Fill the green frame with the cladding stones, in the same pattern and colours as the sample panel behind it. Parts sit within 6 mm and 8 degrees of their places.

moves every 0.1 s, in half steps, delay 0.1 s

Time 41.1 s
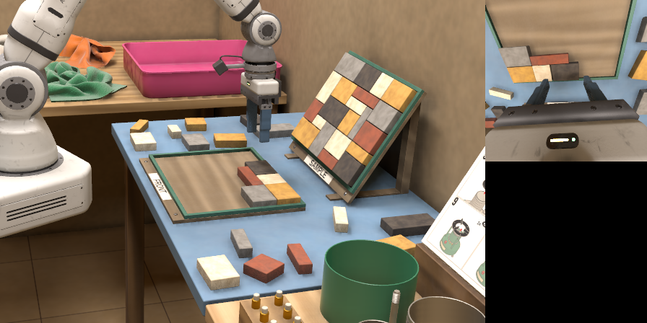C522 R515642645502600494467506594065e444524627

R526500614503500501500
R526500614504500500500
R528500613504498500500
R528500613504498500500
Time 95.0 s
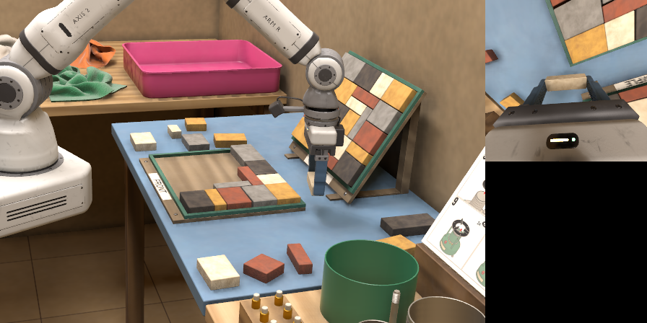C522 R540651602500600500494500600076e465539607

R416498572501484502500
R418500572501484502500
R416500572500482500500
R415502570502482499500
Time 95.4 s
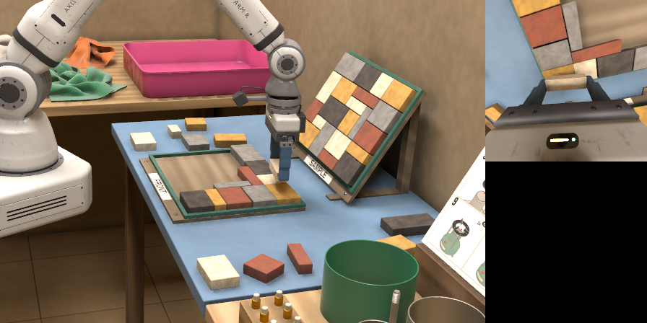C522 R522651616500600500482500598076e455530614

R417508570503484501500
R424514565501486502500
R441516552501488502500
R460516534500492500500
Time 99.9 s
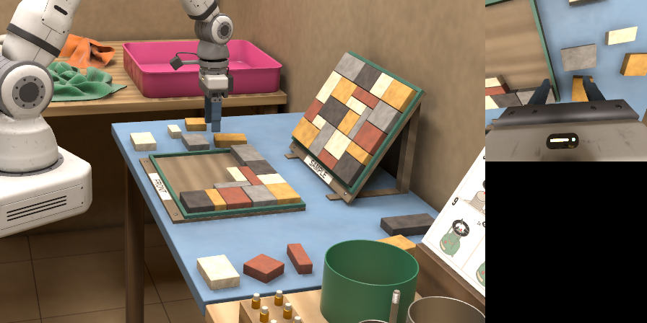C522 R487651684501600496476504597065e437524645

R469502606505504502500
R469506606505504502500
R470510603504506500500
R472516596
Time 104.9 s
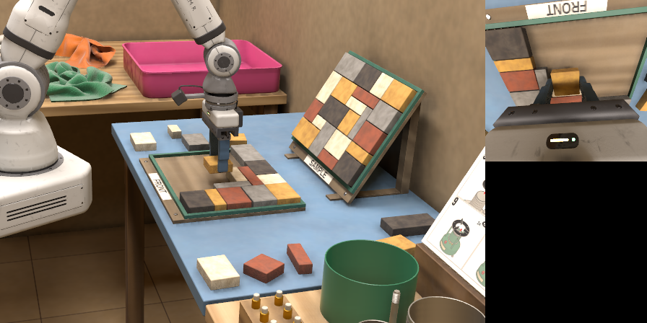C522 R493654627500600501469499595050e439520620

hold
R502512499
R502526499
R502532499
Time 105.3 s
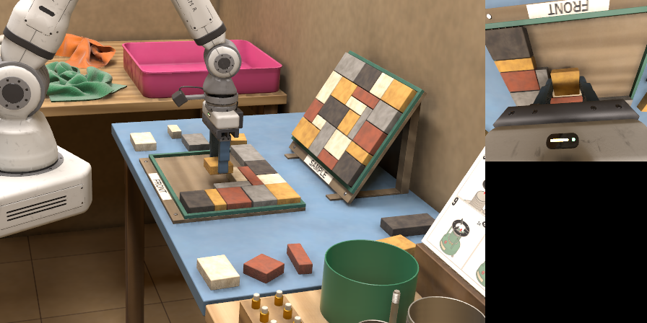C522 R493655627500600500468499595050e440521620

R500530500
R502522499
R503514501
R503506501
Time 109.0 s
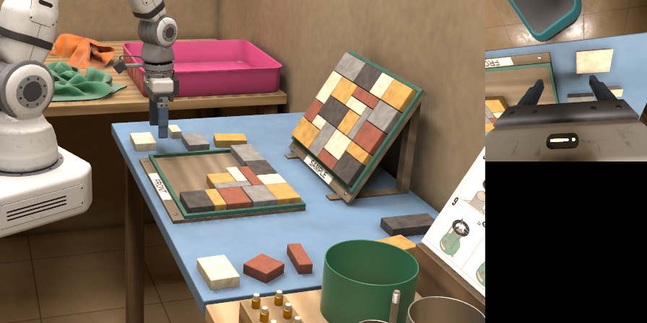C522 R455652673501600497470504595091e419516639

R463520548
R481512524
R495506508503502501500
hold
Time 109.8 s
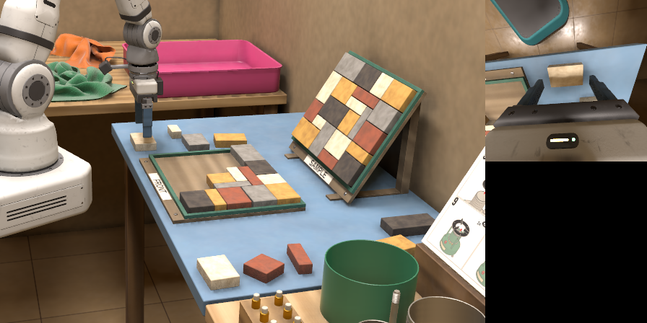C522 R447658684500600500471500596091e420519647

R500536500
R500526500
R500514500
hold
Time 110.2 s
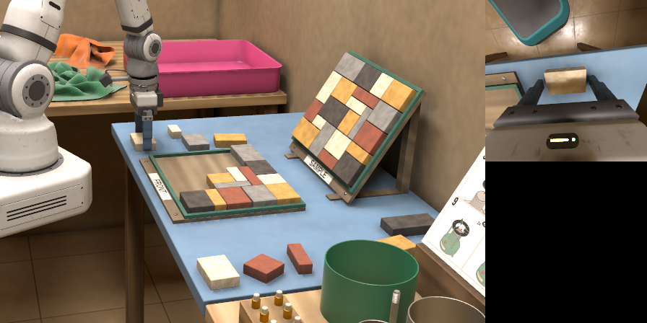C522 R447664684500600500471500596091e423522652

hold
R500500500500500500476
hold
hold
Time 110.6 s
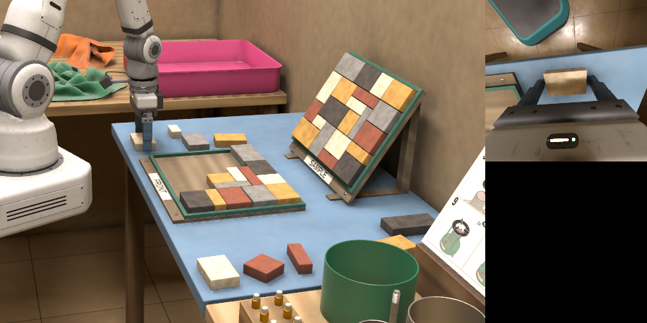C522 R447665684500600500471500596090e423522652

hold
hold
hold
R500496500
R499476498
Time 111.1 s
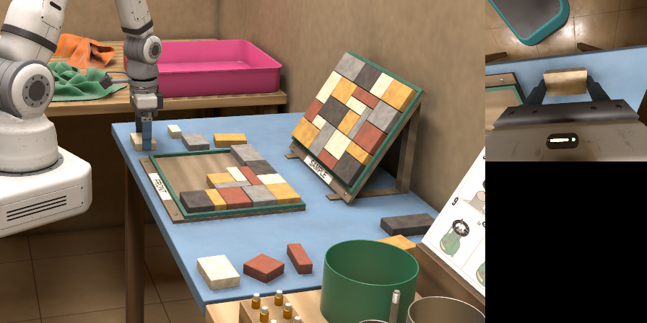C522 R447665684500600500471500596076e423522652

R502454495
R513438472
R529434446
R544452419
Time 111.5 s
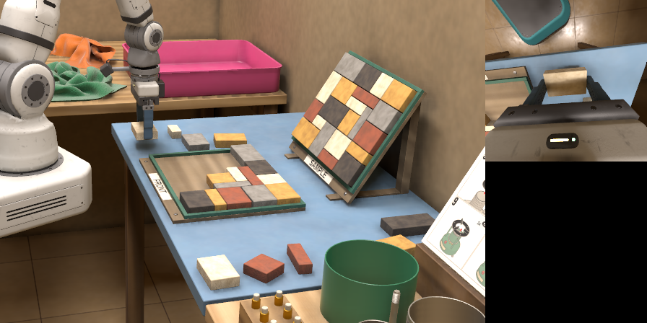C522 R449655680500600500471500596076e419518645

R552476406
R556494398498498501500
R557496395
R556498393
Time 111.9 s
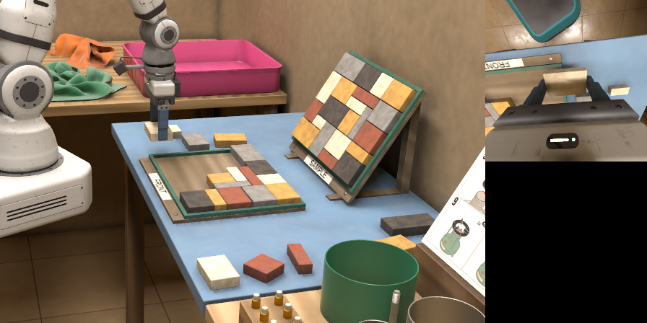C522 R461650659499600501470499595076e419514630

R556500393
R557502395497498499500
R557502395
R555508396
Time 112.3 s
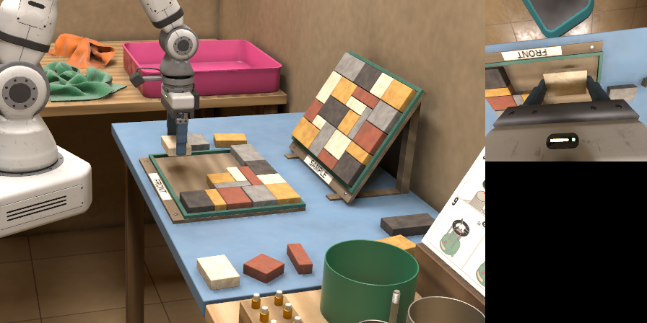C522 R473650637499600501469499595076e424514622

R554514400
R543518422499498498500
R529518446
R514512474
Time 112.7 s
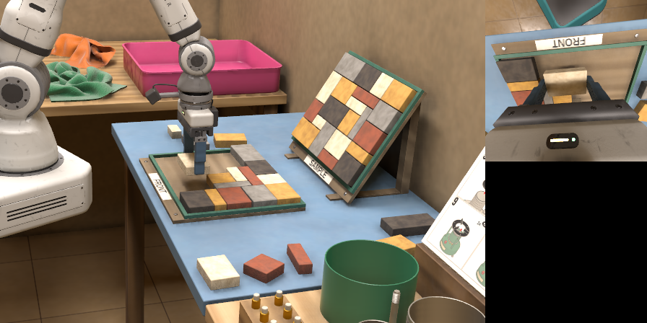C522 R481653622499600501468499595076e430516617

hold
hold
R500498500
R500500500
R502512499498500501500
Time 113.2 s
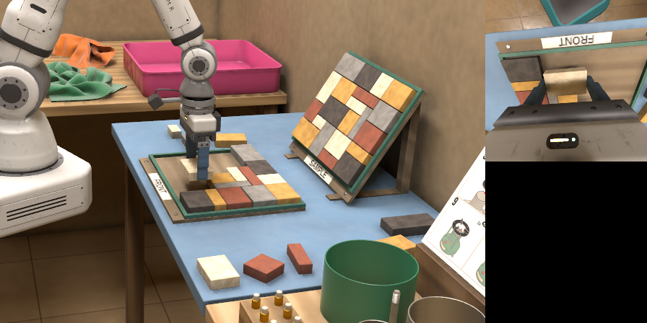C522 R482654620500600501468499595076e432517616

R502526499
R503532501
R500528500
R500520500
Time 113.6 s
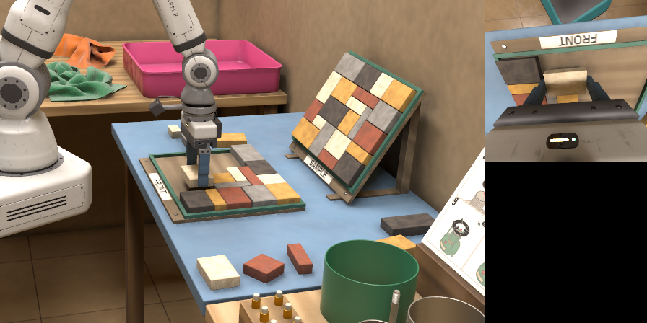C522 R482660620499600500468500595076e438520617

R503514501
R503508501
R503504501500500500510
R500502500500500500504
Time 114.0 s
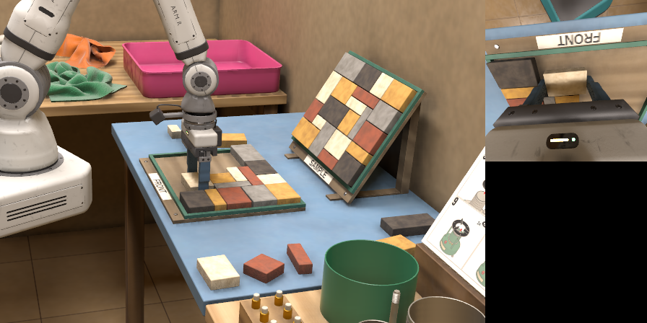C522 R483663620499600500468500595076e441521617

hold
hold
R500496500
R498486501490500497500
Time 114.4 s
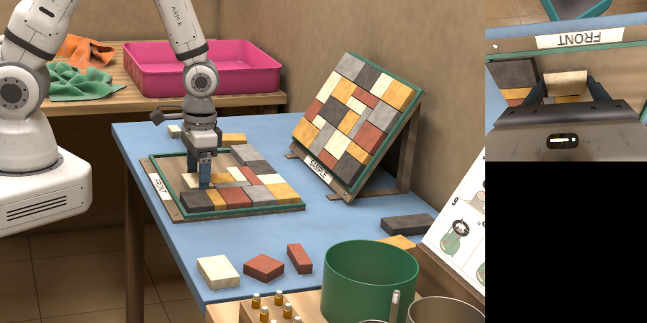C522 R483663620499600500468500595080e441521617

R498476501481500494500
R499480498485500495500
R502492493
R505498485
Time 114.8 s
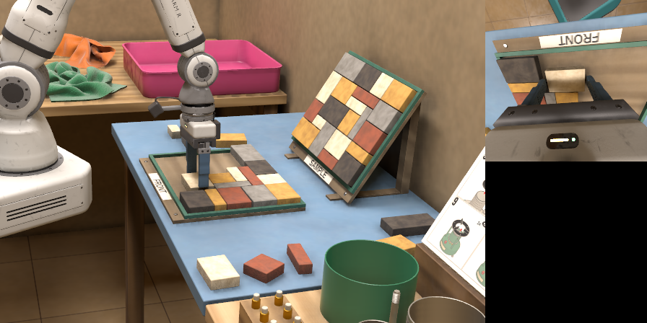C522 R483659620502600491468509594080e437519619

R504500483
R503500486
R503500490
hold
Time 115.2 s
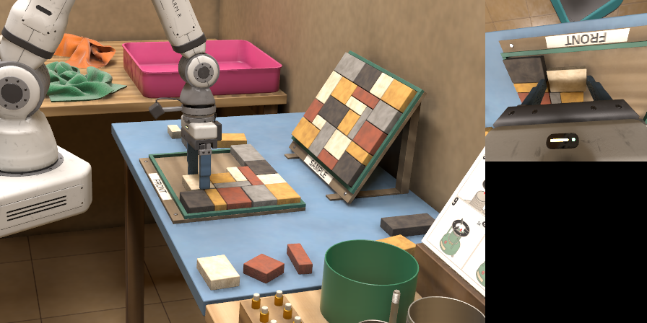C522 R483659617502600491468509594081e437519618

hold
hold
R502480499
R504462494499500498511
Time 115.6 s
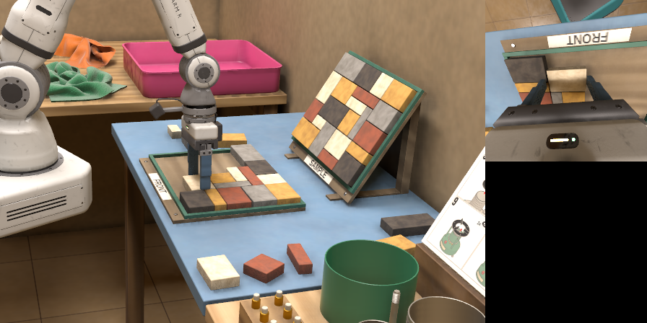C522 R484659617502600491468509594080e437519618

R521460466500502500500
R542472435503504501500
R559486414
R562492408503504501500
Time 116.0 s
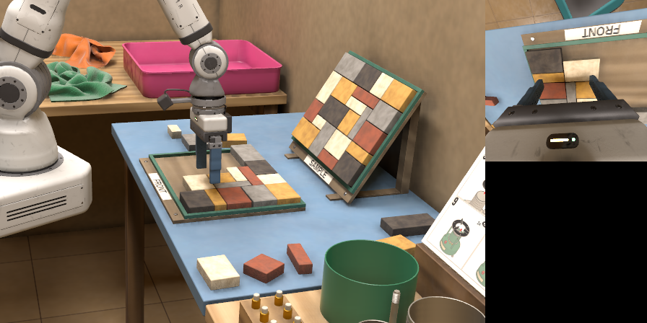C522 R490652608502600493470508595092e434517614

R562498408503504501500
R564500408503504501500
R562500408503504501500
R562500408502504499500
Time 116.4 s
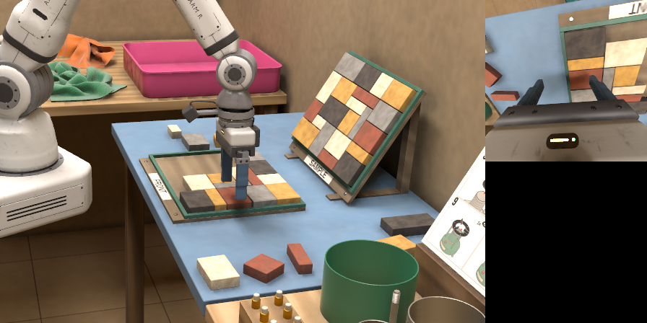C522 R503651589501600495472505596092e442522605

R562500408502504499500
R562500408503504501500
R562502408503504501500
R562504408502504499500
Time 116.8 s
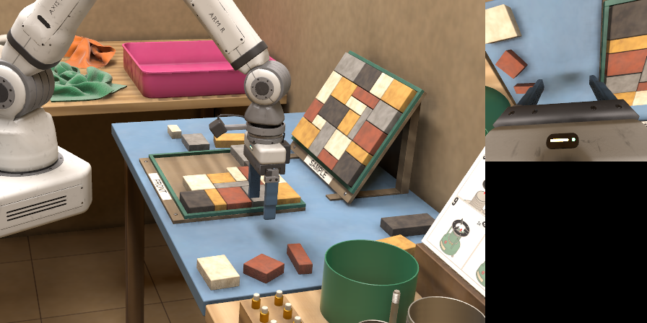C522 R516651570500600498475502597092e450528595

R562510410502504499500
R558516416503504501500
R544520434
R529518457
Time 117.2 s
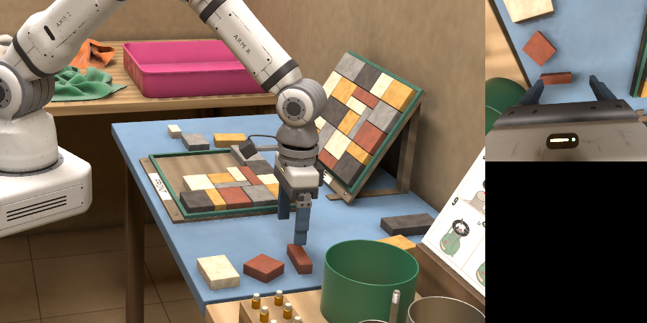C522 R530655551499600500478499597092e461542583

R514510480499500498500
hold
R500500500
hold
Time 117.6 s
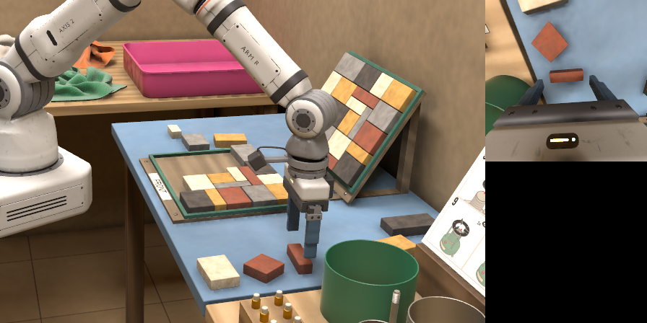C522 R531656548499600500478500597092e463544581

R500502500
R501514502
R501528502500502500500
R501538502
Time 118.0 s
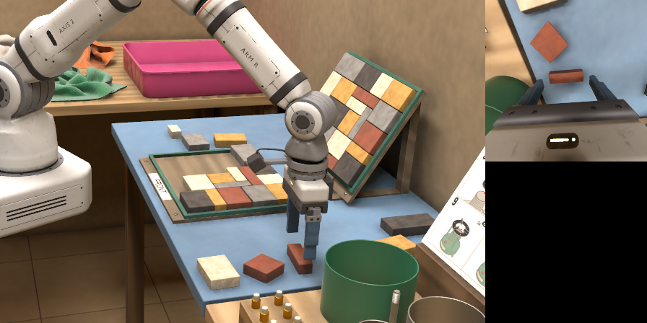C522 R531658548500600500478500598092e463544581

R500536500
R500526500
R500514500
R500506500
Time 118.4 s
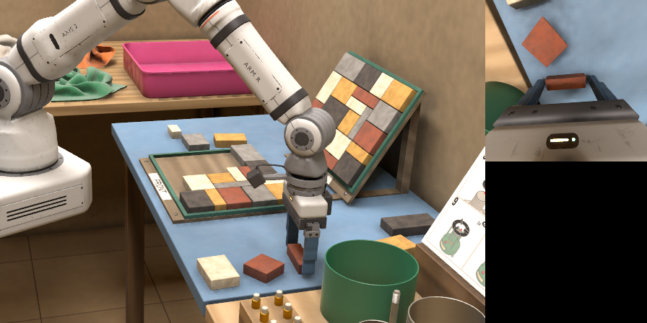C522 R531665548499600500479500598092e466548580

hold
R500500500500500500476
hold
hold
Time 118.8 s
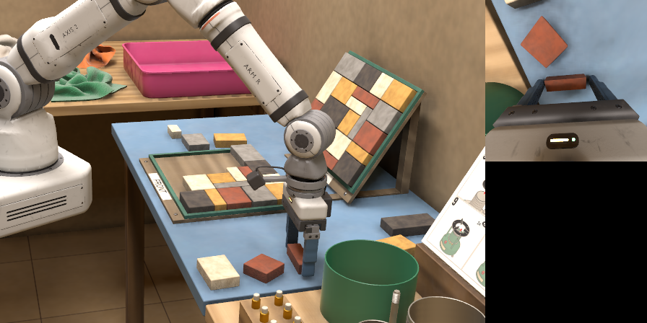C522 R531665548499600500479500598088e466548580

hold
hold
hold
R500496500
R500476500
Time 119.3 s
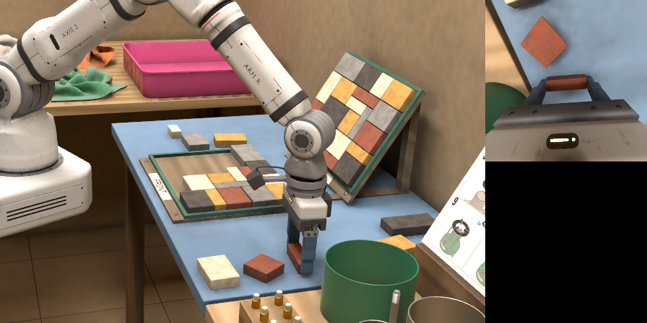C522 R531665548499600500479500598076e466548580

R497454503
R482438520
R464438541500498500500
R446452565500496500500
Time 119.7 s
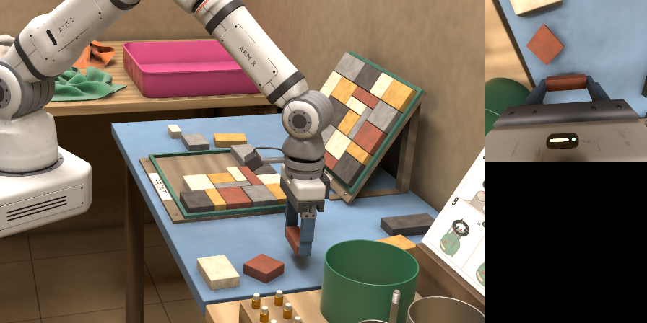C522 R528654552500600500478500598076e460540584

R435474578
R431492584503496501500
R430498582503496501500
R431498584500496500500
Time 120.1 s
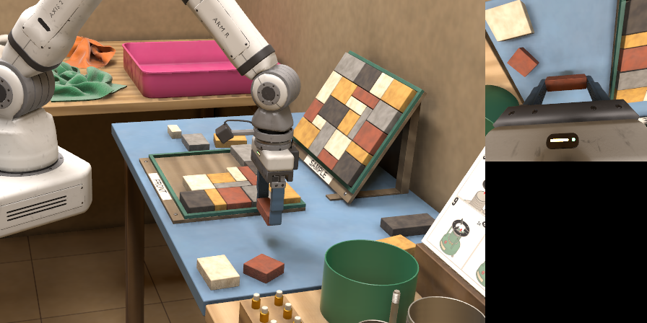C522 R514651569500600500475500597076e450529593

R431498584500496500500
R431498584
R430500582503498501500
R431500584501496502500
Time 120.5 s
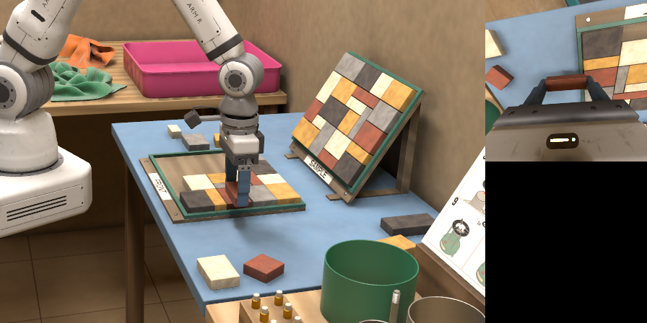C522 R501650584500600500474500596076e442523600

R431500584
R429500584500496500500
R431502584502496499500
R432508581503496501500
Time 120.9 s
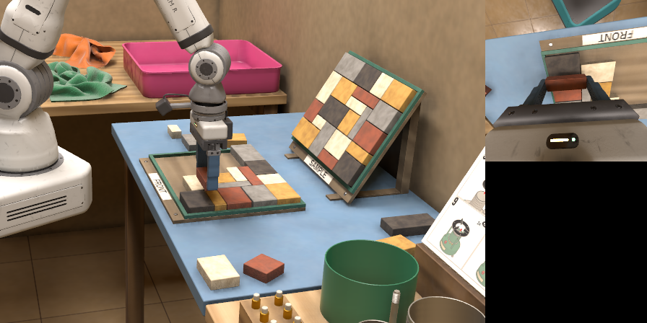C522 R484651604500600500471500596076e431516610

R437514577503496501500
R450516560
R466514541
R486510518
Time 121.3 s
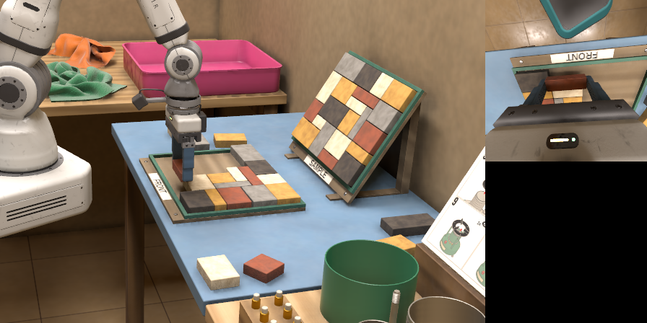C522 R474654616500600500469500595076e427515615

hold
R500500500
hold
R500502500
R500512500500498500500
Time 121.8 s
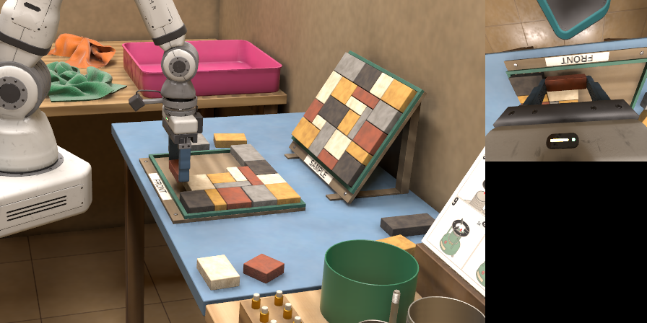C522 R473654617500600501469499595076e427515615

R499524498
R499530498
R500530500
R500522500
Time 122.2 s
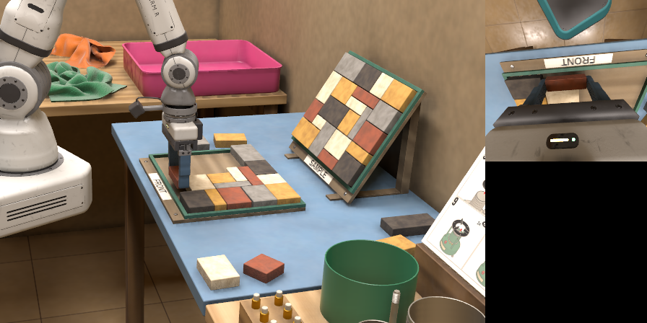C522 R473659617500600501468499595076e432517615

R500514500
R502508499
R500506500498500501510
R500502500498500501505
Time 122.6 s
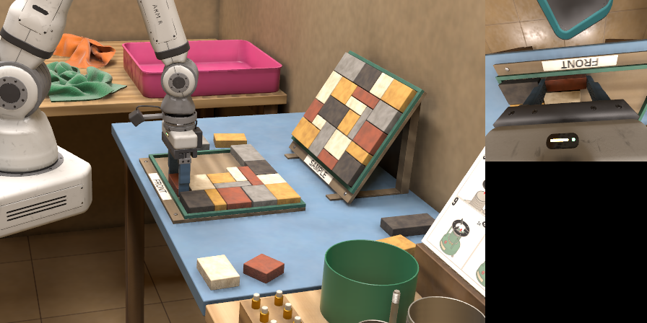C522 R473662617500600501468499595076e436518615

hold
hold
R500498500
R501486502490500497500
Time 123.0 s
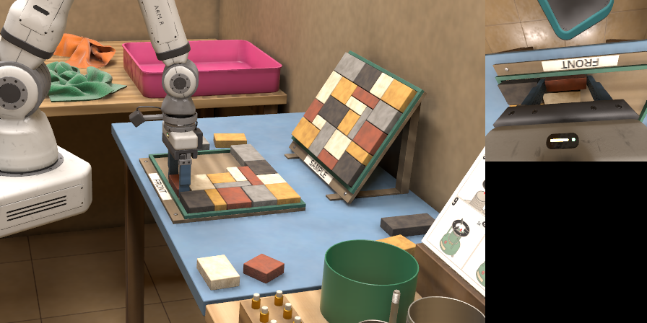C522 R473663617499600500468500595081e436519615

R501476502483500494500
R502480499485500493500
R504492492
R505498485
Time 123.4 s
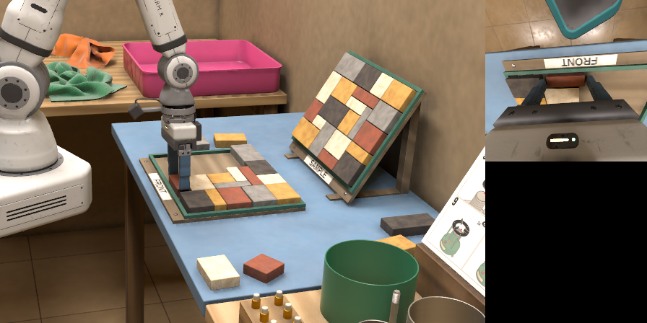C522 R473659617503600491468509594081e432517618

R504500483
R503500486
R504500492
hold
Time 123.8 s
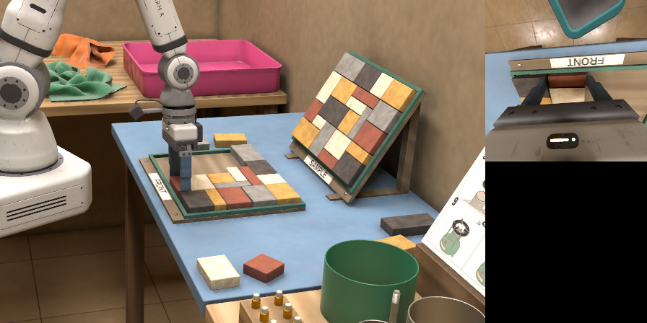C522 R474659614503600491468510594081e432517616

R501500497
hold
hold
R500480500
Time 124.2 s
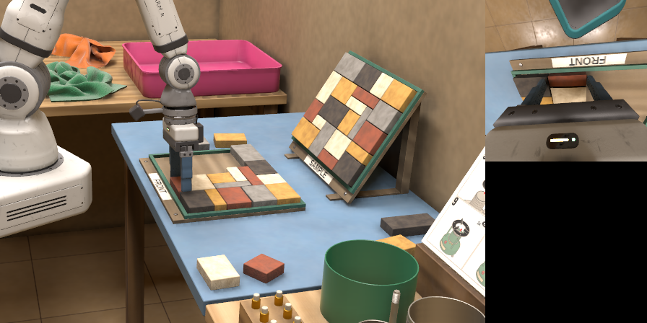C522 R475659613503600491468510594081e432517616

R500462506500500500484
R510458539502502499500
R524470574503504501500
R532486597503506503500
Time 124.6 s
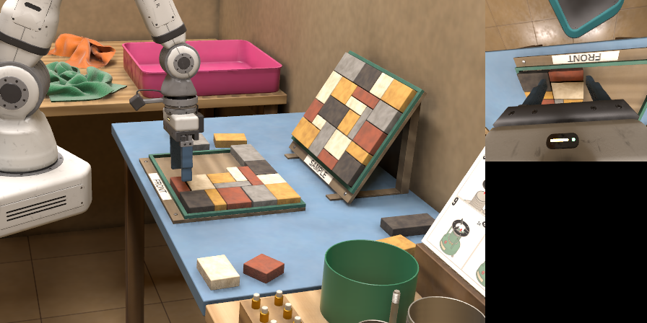C522 R476653618503600491469509595069e426515618

R531494606503508503500
R532500608504508500500
R532500608504506500500
R534502607505506502500
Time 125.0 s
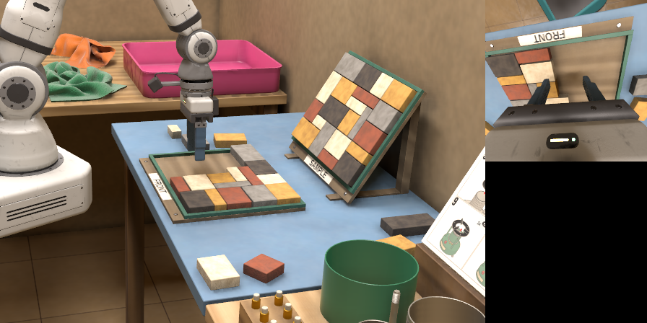C522 R483651640502600493474507596065e431517627

R534500607505508502500
R535502609506508500500
R532500608506506500500
R534502607504506500500
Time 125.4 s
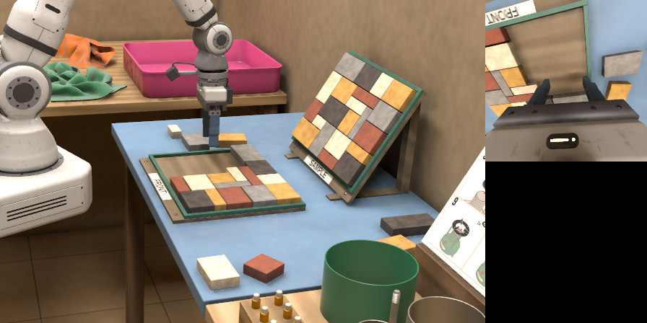C522 R489651662501600496479504598065e437522637

R534504607504508500500
R533512605504508500500
R530516598504506500500
R524520574504504500500
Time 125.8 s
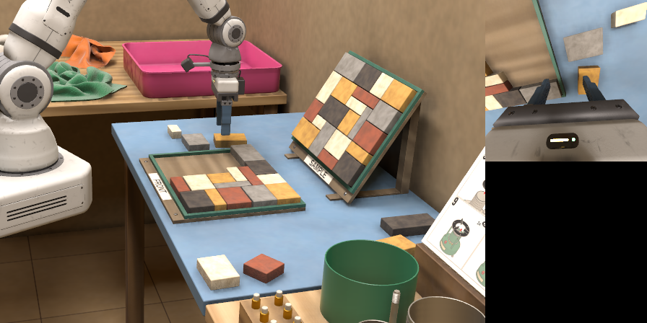C522 R495652682500600497484502599065e441527646

R516520549
R507512523
hold
R500498500502502499500
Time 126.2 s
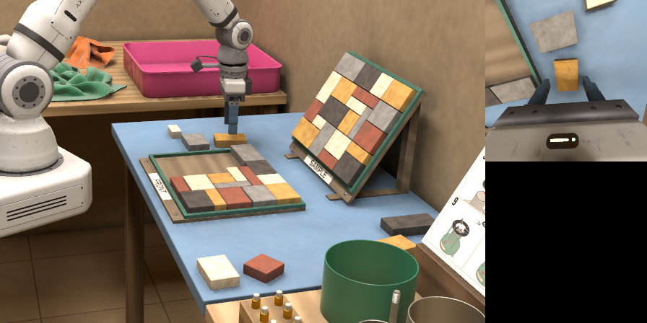C522 R499656693500600499485501599065e446533653

hold
R500502500
R500514500
R500528500
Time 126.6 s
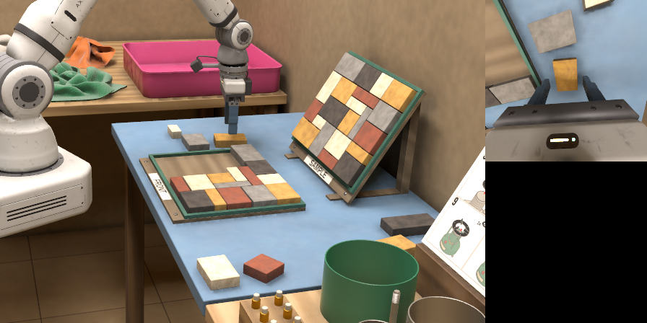C522 R499656693500600500486500599065e446533653

R502536499
R500536500
R500526500
R499516498
